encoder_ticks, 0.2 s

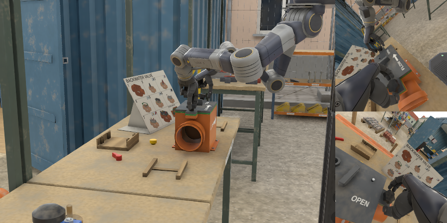R joints 33 23 -59 107 -1 -88 36, 487 -132 204, -1 0 -100, 99 -13 -1, 47, tips 15 16 125, 24 77 126, 6 78 125, -10 40 63, -21 39 57. L joints 43 64 -83 76 96 -74 -66, 493 125 206, 0 1 -100, 5 100 1, 47, tips 15 -16 124, 24 -78 126, 7 -77 126, -10 -40 64, -22 -40 57. Torso joints 769. Base. Camera 211 1779 544, 22 -95 -21, -97 -23 0
2424,2315,1377,3260,2036,1042,2460,47,15,16,125,24,77,126,6,78,125,-10,40,63,-21,39,57,2533,2777,1106,2908,3142,1211,1293,47,15,-16,124,24,-78,126,7,-77,126,-10,-40,64,-22,-40,57,769,0,0,2048

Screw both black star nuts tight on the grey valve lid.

2547,2329,1358,3253,2275,1141,2122,47,15,16,125,23,77,126,6,78,125,-10,40,64,-21,39,59,2624,2734,1072,3049,2976,1344,1625,46,15,-16,124,24,-77,126,7,-78,125,-10,-40,65,-22,-40,58,769,0,0,2048
